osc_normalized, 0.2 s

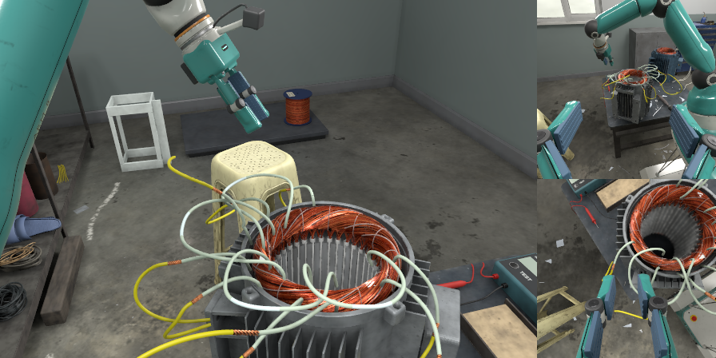R 434 -519 483, -25 -48 -84, -86 51 -3, 26. L 465 70 673, -22 -96 -16, -97 23 -4, 96. Camera -175 -411 739, 84 -17 -52, -23 -97 -4

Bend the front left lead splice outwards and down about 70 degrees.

[-0.131, 0.145, 0.029, 0.011, -0.020, 0.229, 0.46, 0.000, 0.000, 0.000, 0.000, 0.000, 0.000, -1.00]
